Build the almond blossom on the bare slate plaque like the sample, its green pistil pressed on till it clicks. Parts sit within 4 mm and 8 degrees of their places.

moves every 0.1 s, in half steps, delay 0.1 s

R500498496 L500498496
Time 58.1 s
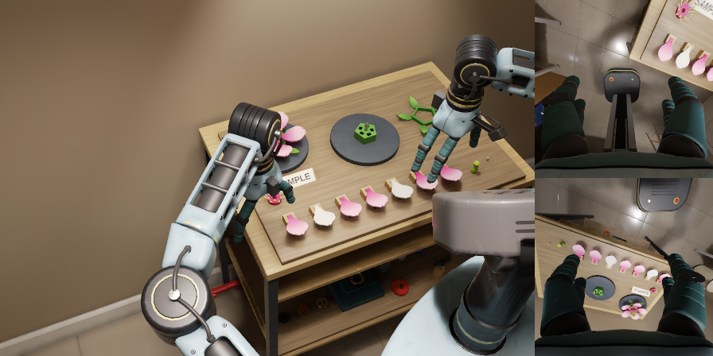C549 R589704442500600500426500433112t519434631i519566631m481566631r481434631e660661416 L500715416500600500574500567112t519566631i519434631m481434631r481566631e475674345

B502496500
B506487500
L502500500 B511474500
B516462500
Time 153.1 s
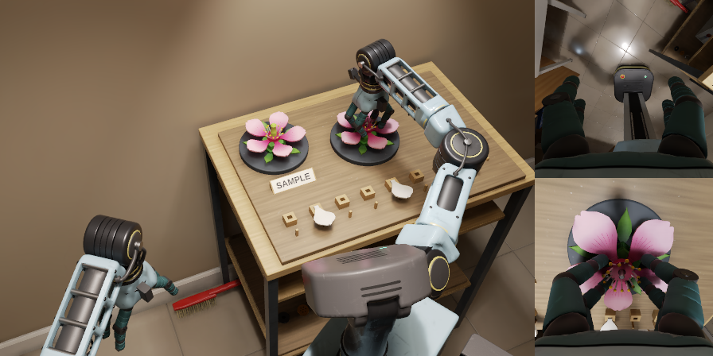C549 R567760519504600504588494548048t519468630i519533631m481531631r481473630e601716449 L447732375500600500561500579112t519566631i519434631m481434631r481566631e434698302

Rt499494500r500490501
Rt500504501
Rt500507501r500491501
Rt500506500r500491501
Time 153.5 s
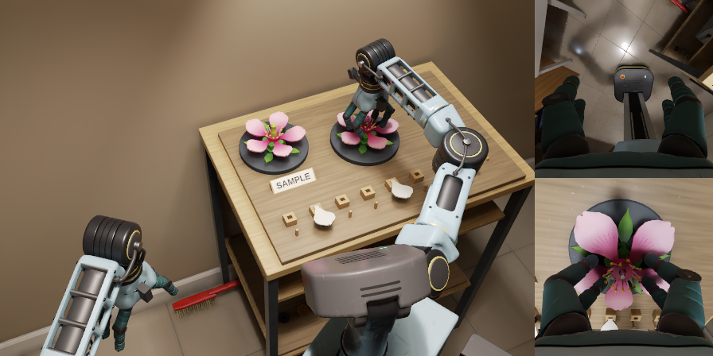C549 R567760519504600504588495548056t518463631i519534631m481534631r481468630e601716449 L447732375500600500561500579112t519566631i519434631m481434631r481566631e434698302

R500500496t500503500r500491501
hold
R500498496r500491501
Rr500493501
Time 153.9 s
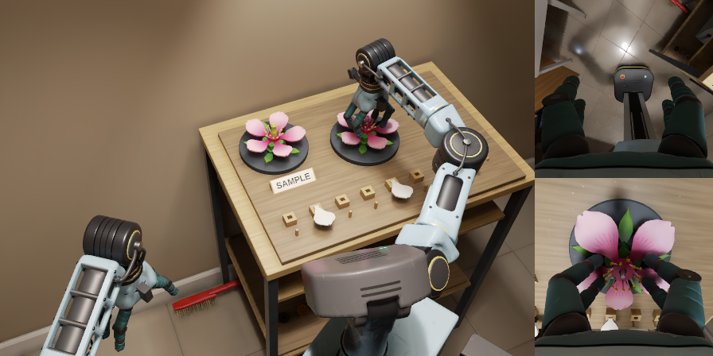C549 R567760519504600504588495548053t518465631i519534631m481534631r481464631e601716449 L447732375500600500561500579112t519566631i519434631m481434631r481566631e434698302

Rr500494501
R500498496
Rr500495501
R500498496
Rr500496501
R500498496
Rr500497501
Rr500497500
hold
Rr500497500
hold
Rr500498500
R500492498
R500480498
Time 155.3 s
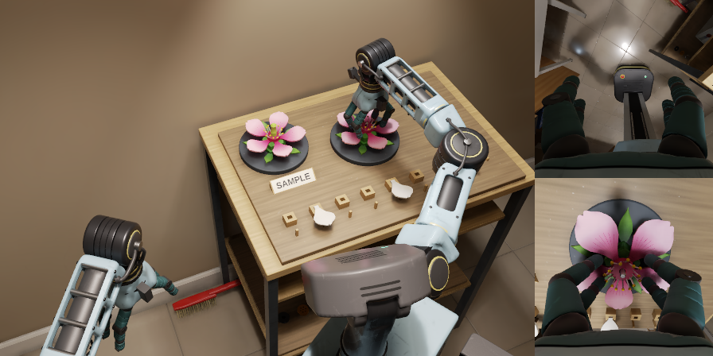C549 R567760519504600504588495548053t518465631i519534631m481534631r481465632e601716449 L447732375500600500561500579112t519566631i519434631m481434631r481566631e434698302

R500476496r500499499
R500480496r500502499e496482498
Re496476498
Rr500502500e496468496
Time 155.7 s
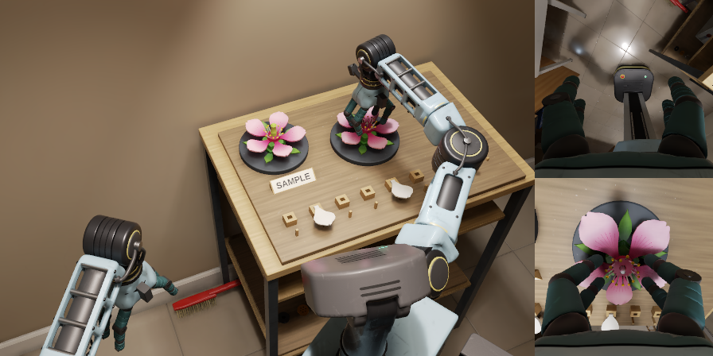C549 R567757519504600504588494548053t518465631i519534631m481534631r481464631e600714449 L447732375500600500561500579112t519566631i519434631m481434631r481566631e434698302

Re494464497
Re493458493
Re489452491
R506492495t500508500i500492500m500492500r500508500e489452491
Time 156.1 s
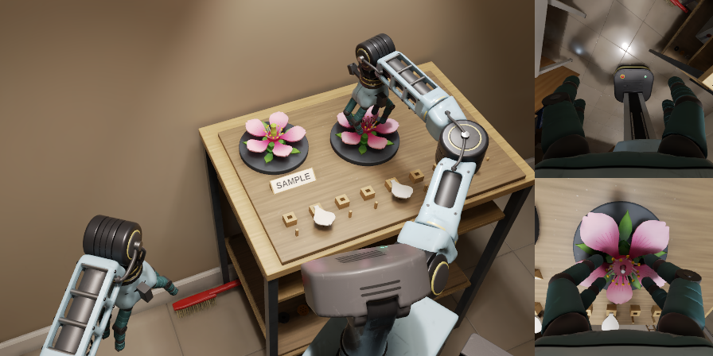C549 R567757519504600504588494548053t518466631i519534631m481534631r481465631e600709448 L447732375500600500561500579112t519566631i519434631m481434631r481566631e434698302

R513476491t500512500i500488500m500488500r500512500e499464488
R531462483500502500500t500512500i500488500m500488500r500512500
R559460469500504500500t500502499i500497499m500496499r500504499e548504474
R588470454498504500500t500501500i500499500m500499500r500501500e570508457
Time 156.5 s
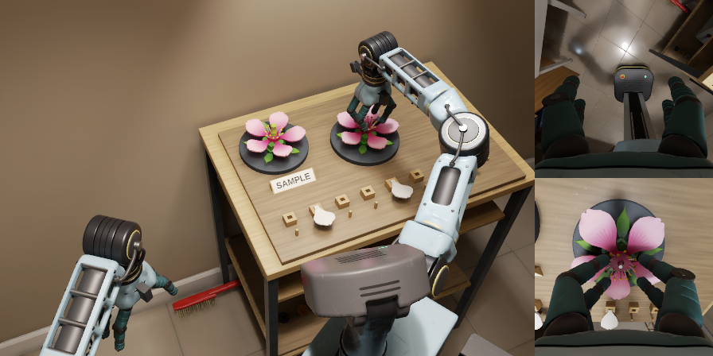C549 R570753517504600504588494548031t518477631i519524631m481524631r481476631e602703445 L447732375500600500561500579112t519566631i519434631m481434631r481566631e434698302

R609484442498504502500t500502500i500497500m500498500r500502500e579492441
R624496433496506502500t500505499i500494499m500494499r500506499
R632504428t500501500i500499500m500499500r500501500
R636506427496508500500t500501500i500498500m500498500r500502500
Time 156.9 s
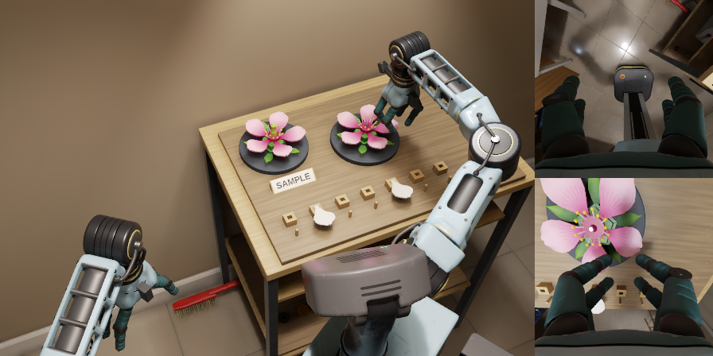C549 R588750509502600504589496545025t518479630i519521631m481521631r481479631e616699433 L447732375500600500561500579112t519566631i519434631m481434631r481566631e434698302

R634506430496506500500t500499501i500500501m500500501r500500501
R634504432496508500500t500501500i500497500m500497500r500503500
R632506432496506500500i500499500m500499500r500501500
R631508434496506500500t500501500
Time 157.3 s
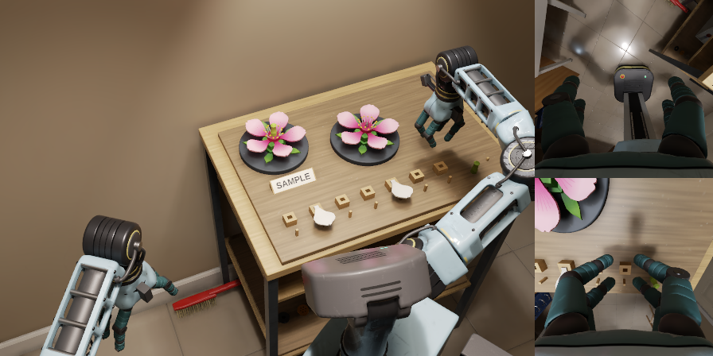C549 R611752497501600502591498541025t518479631i519520631m481520631r481480631e624695419 L447732375500600500561500579112t519566631i519434631m481434631r481566631e434698302

R617514437496506500500m500501500
R600520449
R567526464
R538528478500502500500
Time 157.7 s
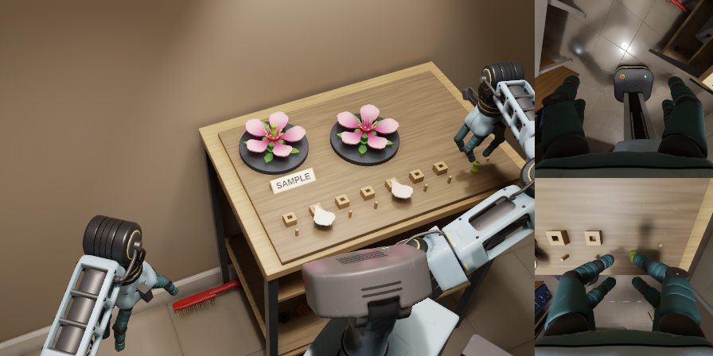C549 R629754488500600501592500539024t518480631i519520631m481520631r481480631e628695412 L447732375500600500561500579112t519566631i519434631m481434631r481566631e434698302

R515524491
R506516495
hold
hold
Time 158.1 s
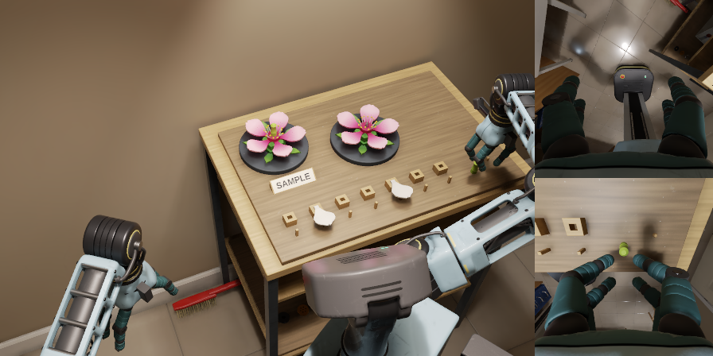C549 R634759486500600501593500538024t518480631i519520631m481520631r481480631e629697410 L447732375500600500561500579112t519566631i519434631m481434631r481566631e434698302

hold
R500512498
R500524500498500500500
R500536500
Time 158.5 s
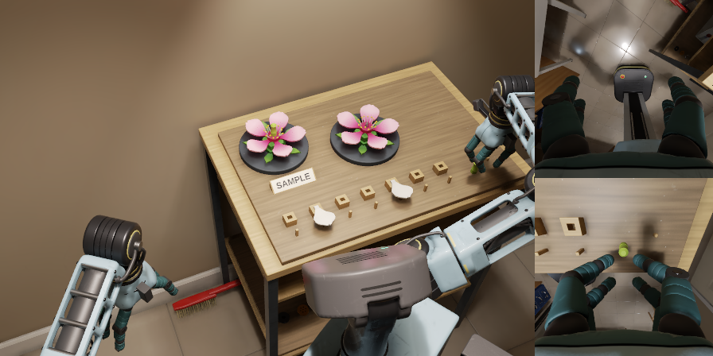C549 R634761486500600500593500538024t518480631i519520631m481520631r481480631e629697410 L447732375500600500561500579112t519566631i519434631m481434631r481566631e434698302

R500540498
R502532498
R502522496
hold
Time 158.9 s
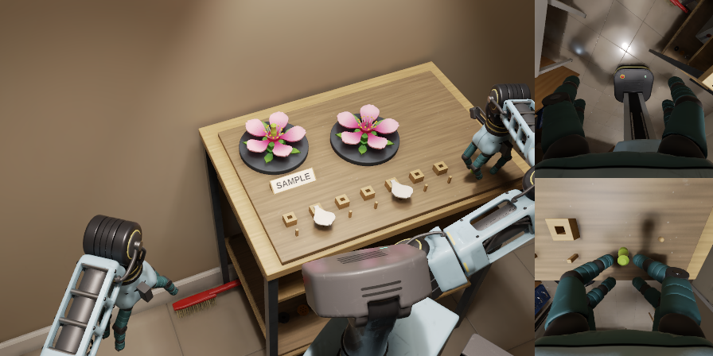C549 R634767486500600499593500538024t518480631i519520631m481520631r481480631e629699411 L447732375500600500561500579112t519566631i519434631m481434631r481566631e434698302

hold
R500500498
Rt500505500i500495500m500495500r500505500
hold
Rt500505500
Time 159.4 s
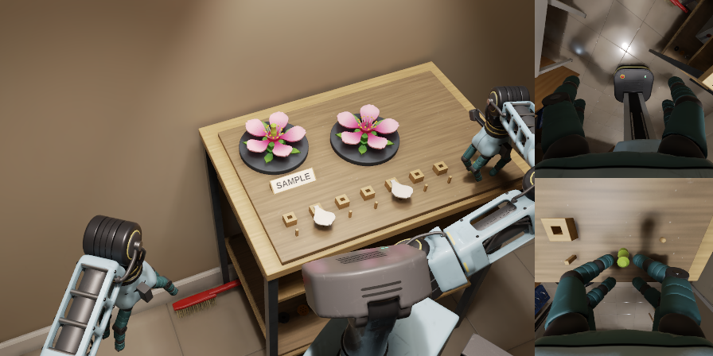C549 R634768486500600499593500538019t518482631i519518631m481518631r481482631e630699411 L447732375500600500561500579112t519566631i519434631m481434631r481566631e434698302

Rt500505500i500495500m500495500r500505500
Rt500505500i500496500m500495500r500505500
Rt500505500i500496500m500495500
Rt500499500i500501500m500495500r500505500
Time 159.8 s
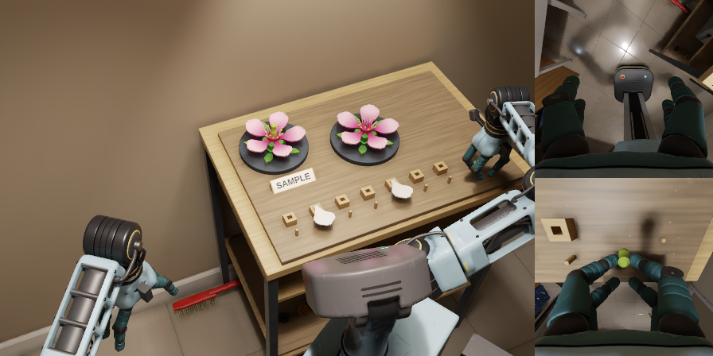C549 R634768486500600499593500538010t518487631i519514631m481513631r481488631e630699411 L447732375500600500561500579112t519566631i519434631m481434631r481566631e434698302

Rm500495500r500505500
Rm500495500
Rm500495500r500505500
Rt500504498i500495498m500497498r500503498
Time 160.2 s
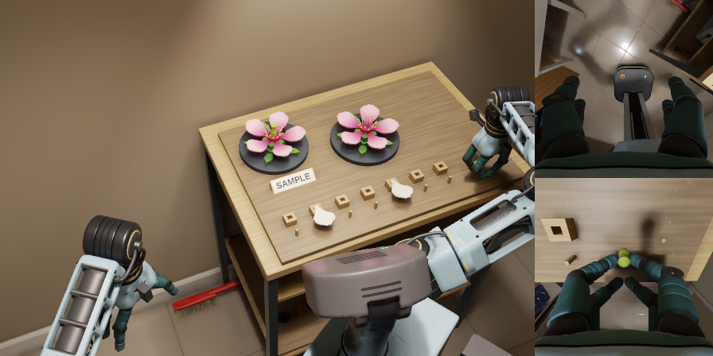C549 R634768486500600499593500538012t518486631i519515631m481507631r481492631e630699411 L447732375500600500561500579112t519566631i519434631m481434631r481566631e434698302

Rt500509497i500487495m500490495r500510495
Rt500502500i500498500m500497500r500503500
Rt500503499i500494498m500493497r500507497
Rt500507497i500487495m500486494r500514494
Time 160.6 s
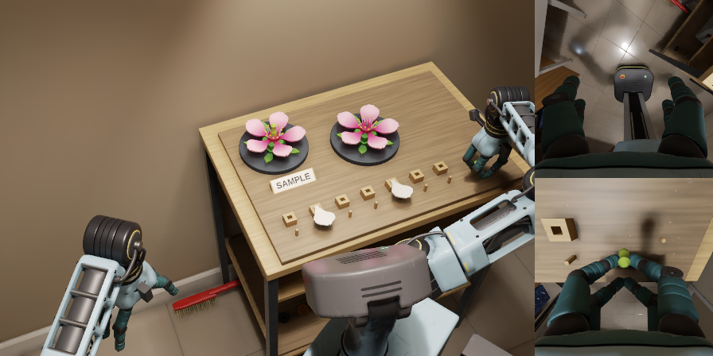C549 R634768486500600499593500538010t518488631i519514631m481506631r481493631e630699411 L447732375500600500561500579112t519566631i519434631m481434631r481566631e434698302

Rt500511494i500481491m500481489r500519489
Rt500511495
Rm500481489
Rm500481490r500519490
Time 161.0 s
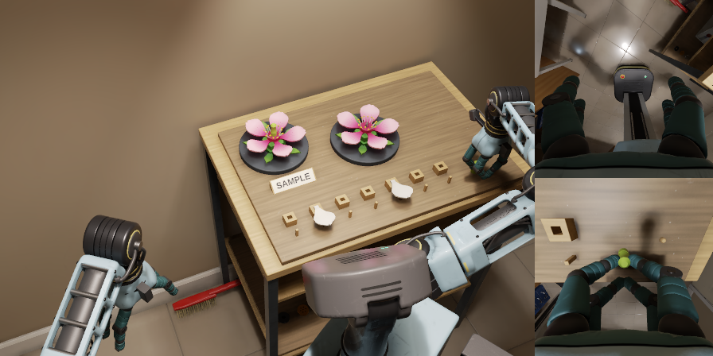C549 R634768486500600499593500538007t518489630i519512630m481505631r481495631e630699411 L447732375500600500561500579112t519566631i519434631m481434631r481566631e434698302

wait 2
R500486498
R500472498
R498446498
R490426501
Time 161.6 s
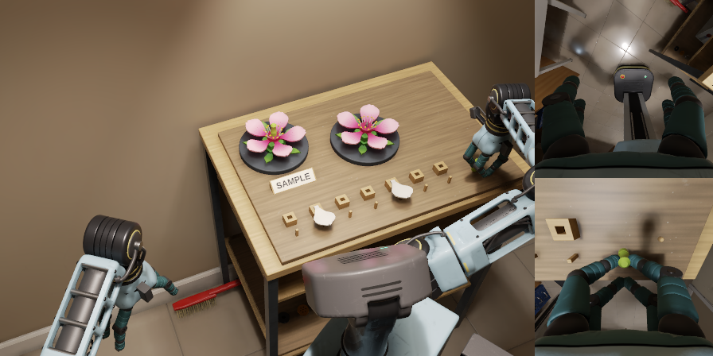C549 R634765486500600500593500538007t518489630i519512630m481505631r481495631e629698411 L447732375500600500561500579112t519566631i519434631m481434631r481566631e434698302

R469414511
R444414523
R411432538
R388454548e473496555
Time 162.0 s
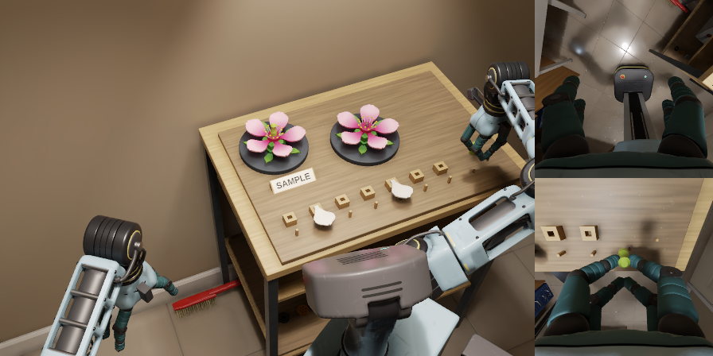C549 R628751489500600500593500538007t518489630i519512630m481505631r481495631e627695412 L447732375500600500561500579112t519566631i519434631m481434631r481566631e434698302

R372476554500500500500
R367490556
R364498554
R365500556
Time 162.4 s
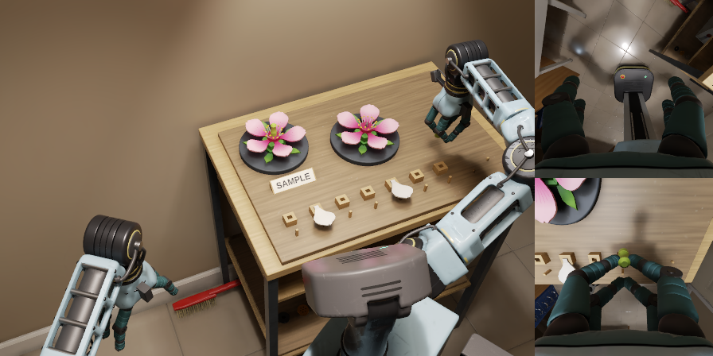C549 R603747500501600499593499538007t518489630i519512630m481505631r481495631e620695425 L447732375500600500561500579112t519566631i519434631m481434631r481566631e434698302

R365500556
R369500556502500502500
R380504549
R397506541
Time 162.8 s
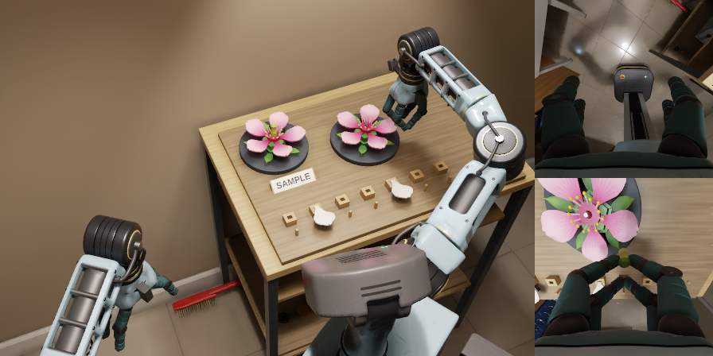C549 R583746509501600499592499538007t518489630i519512630m481505631r481495631e612699436 L447732375500600500561500579112t519566631i519434631m481434631r481566631e434698302

R422508531
R446508521
R469508511
R486506503
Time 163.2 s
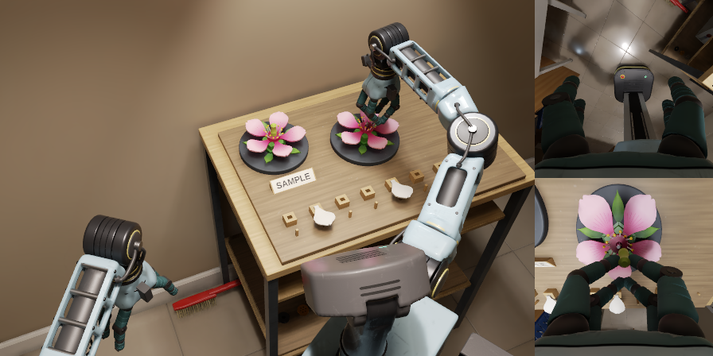C549 R570748514501600499593499538007t518489630i519512630m481505631r481495631e602700444 L447732375500600500561500579112t519566631i519434631m481434631r481566631e434698302

R496504500
hold
hold
hold
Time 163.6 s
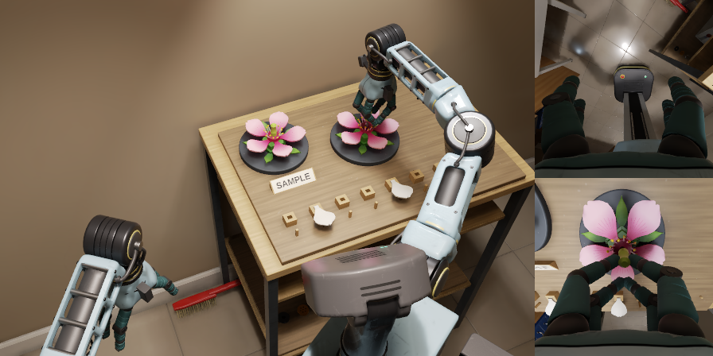C549 R569749515501600500593500538007t518489630i519512630m481505631r481495631e601700445 L447732375500600500561500579112t519566631i519434631m481434631r481566631e434698302

R500504496
R497510494500500502500
R497516494
R499516494i500481491
R500514496
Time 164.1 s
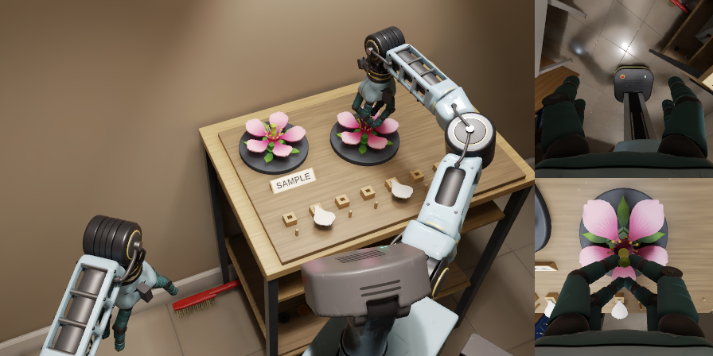C549 R568751514500600500593500538007t518489630i519512630m481505631r481495631e601701445 L447732375500600500561500579112t519566631i519434631m481434631r481566631e434698302

R500510496
R500506496
hold
hold
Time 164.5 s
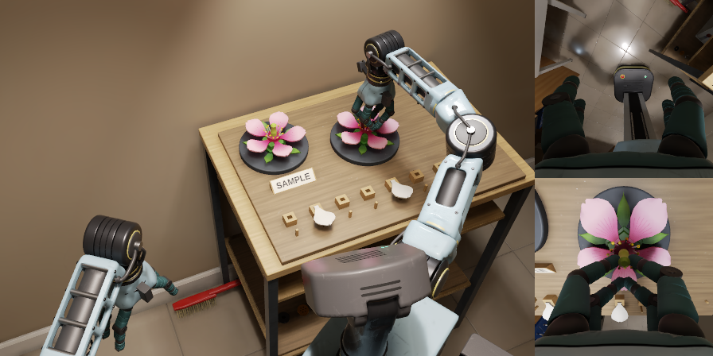C549 R568753514500600500593500538007t518489630i519512630m481505631r481495631e602702445 L447732375500600500561500579112t519566631i519434631m481434631r481566631e434698302

hold
R502506496t500513495i500477488m500477487r500522487
R502516498t500520490i500468479m500468477r500532477
R502524498t500521489i500466477m500467475r500533475
R500526498m500467475
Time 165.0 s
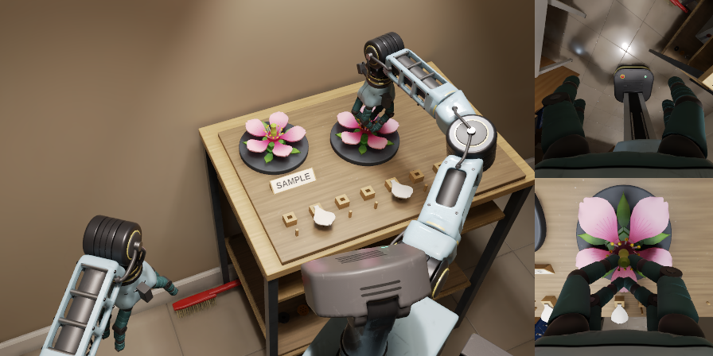C549 R568754514500600500593500538006t518489630i519511630m481505631r481495631e602703445 L447732374500600500561500579112t519566631i519434631m481434631r481566631e434698302

R500530498t500521489r500533475
R500532500
Rt500521488i500467479
R502530500
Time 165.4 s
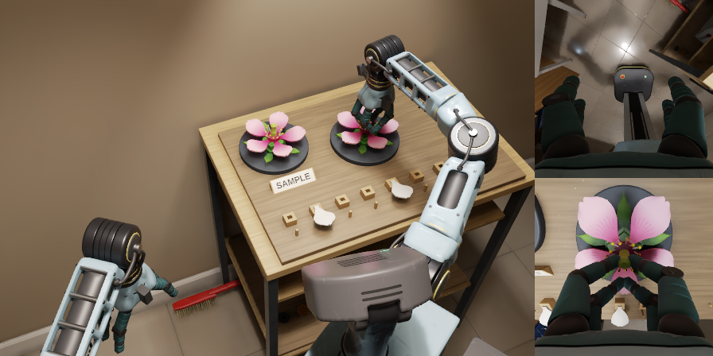C549 R568755514499600502593500538006t518490629i519512629m481505631r481495630e603704445 L447732374500600500561500579112t519566631i519434631m481434631r481566631e434698302

hold
hold
R502528500494500499500
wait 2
R502532500
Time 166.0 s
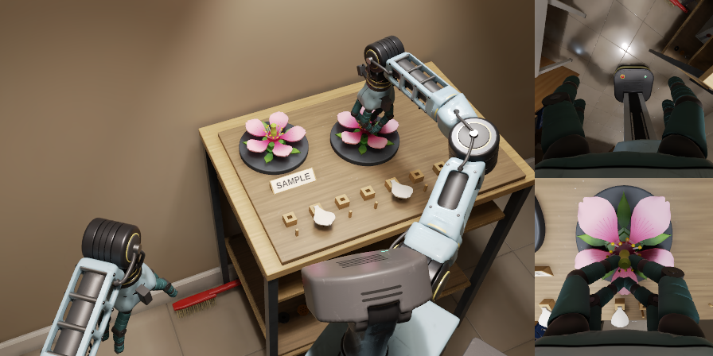C549 R568755514499600503593500537006t518490628i519512629m481505631r481495630e603704445 L447732374500600500561500579112t519566631i519434631m481434631r481566631e434698302

R502534500
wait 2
R502524502
R502514500
R502504500
R502496500
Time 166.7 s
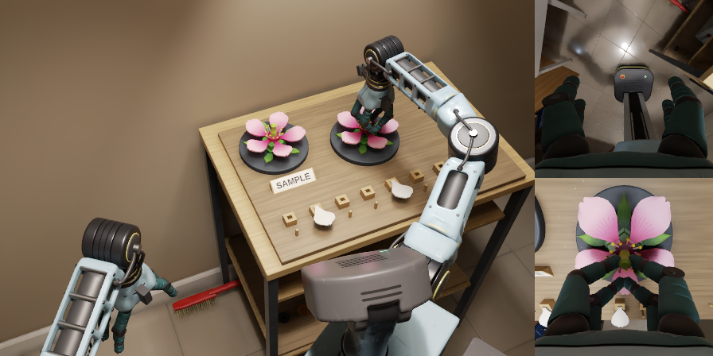C549 R568755514500600502593500538006t518490628i519512629m481505631r481495630e603704445 L447732374500600500561500579112t519566631i519434631m481434631r481566631e434698302

R502492500
R502490500
hold
hold
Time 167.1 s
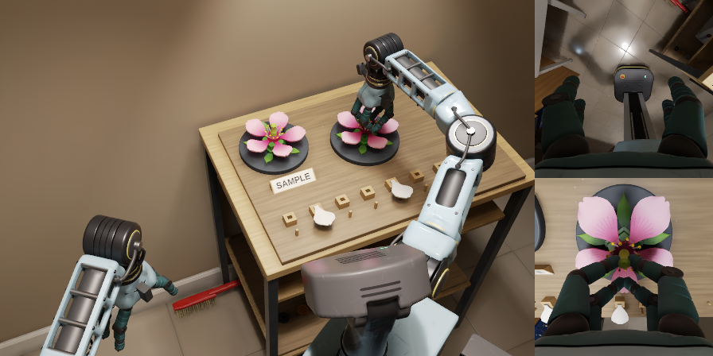C549 R568755514500600500593500538006t518489629i519512630m481505631r481495630e602703445 L447732375500600500561500579112t519566631i519434631m481434631r481566631e434698302

hold
Rt500512495i500482491m500481489r500519489
Rt500501500i500500499m500500499r500500499
Rt500498500i500502500m500502500r500498500
Rt500496500i500504500m500504500r500496500
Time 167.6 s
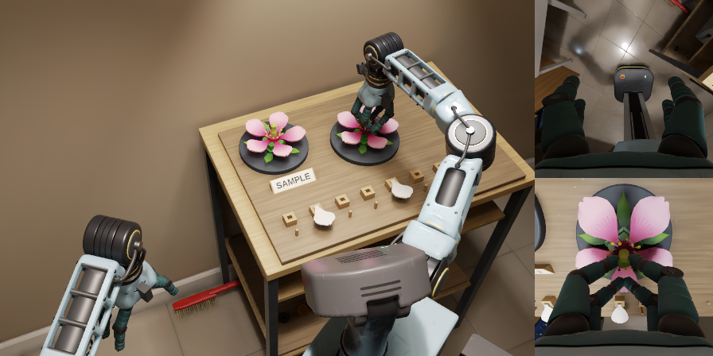C549 R568754514500600499593500538010t518487630i519514630m481507631r481493631e602703445 L447732375500600500561500579112t519566631i519434631m481434631r481566631e434698302

Rt500494500i500506500m500511500r500489500
Rt501493501
R502498496t501497501i500502501m500509500
Rr500496500
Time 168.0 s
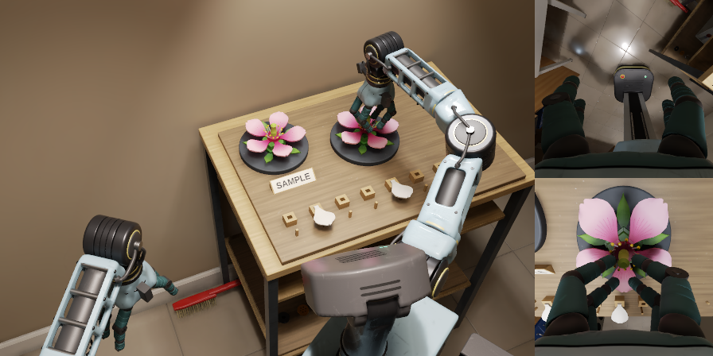C549 R568754514500600500593500538022t519481630i519519630m481516631r481484631e602703445 L447732375500600500561500579112t519566631i519434631m481434631r481566631e434698302

R502492496t500489501i500512501m500514500r500486500
R500482496t500477500i500524500m500525500r500475500
R502460496t500478500i500523500r500477500
R502434496
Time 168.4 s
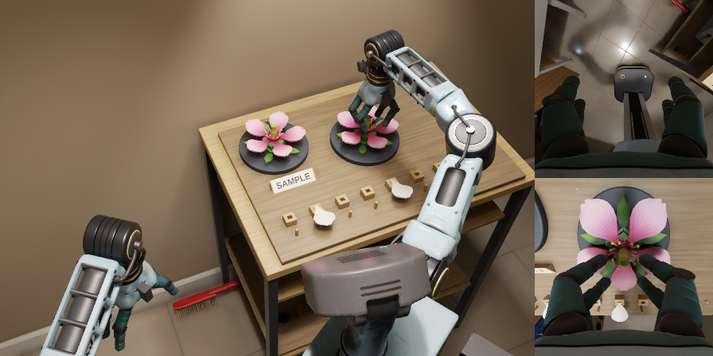C549 R568751514500600500593500538057t519462631i519536631m481536631r481464631e602701445 L447732375500600500561500579112t519566631i519434631m481434631r481566631e434698302

R513412493
R531404485
R562412474
R593430463
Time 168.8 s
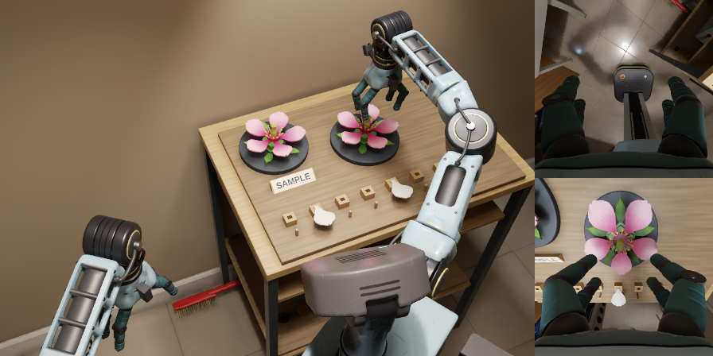C549 R573736513500600500593500538069t519457631i519543631m481542631r481458631e602696443 L447732375500600500561500579112t519566631i519434631m481434631r481566631e434698302

R615452458e556492455
R628470452e557480443
R626480452e553478441
R616486455
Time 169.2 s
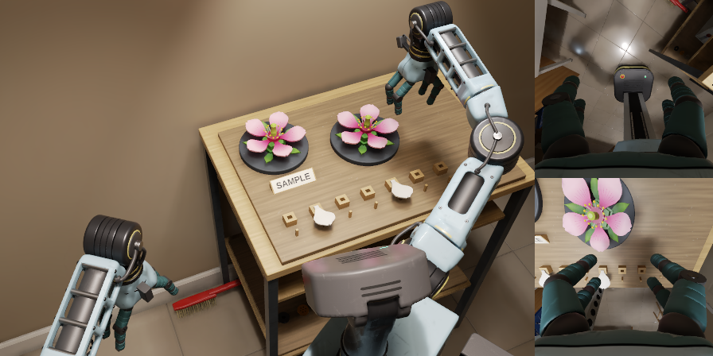C549 R591730507499600500593501538069t519457631i519543631m481542631r481458631e609695437 L447732375500600500561500579112t519566631i519434631m481434631r481566631e434698302

R595490463
R572494473
R549494482
R529496487
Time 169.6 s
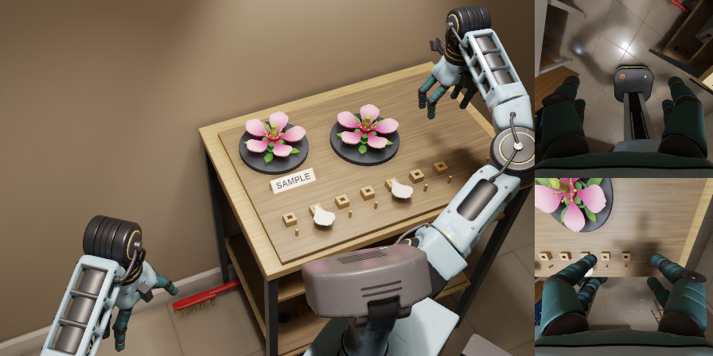C549 R607728501499600500593501538069t519457631i519543631m481542631r481458631e617694428 L447732375500600500561500579112t519566631i519434631m481434631r481566631e434698302

R515496491
hold
hold
hold
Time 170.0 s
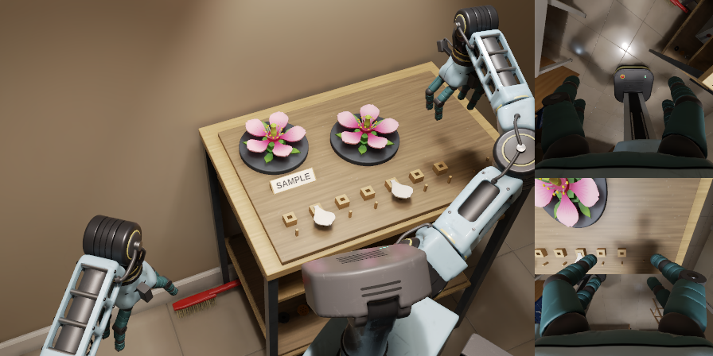C549 R609728501500600500593500538069t519457631i519543631m481542631r481458631e618694427 L447732375500600500561500579112t519566631i519434631m481434631r481566631e434698302

hold
hold
hold
hold
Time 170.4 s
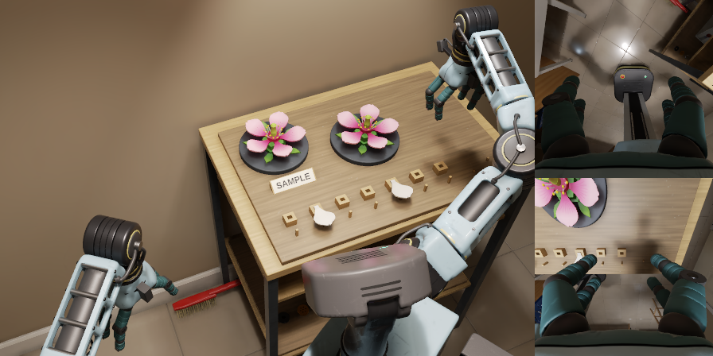C549 R609728501500600500593500538069t519457631i519543631m481542631r481458631e618694427 L447732375500600500561500579112t519566631i519434631m481434631r481566631e434698302

hold
hold
hold
hold
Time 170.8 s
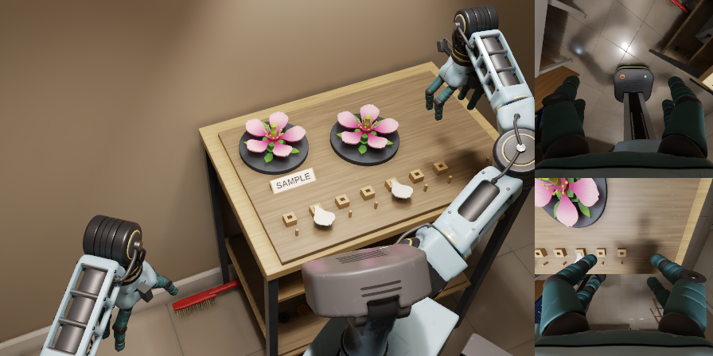C549 R609728501500600500593500538069t519457631i519543631m481542631r481458631e618694427 L447732375500600500561500579112t519566631i519434631m481434631r481566631e434698302

done
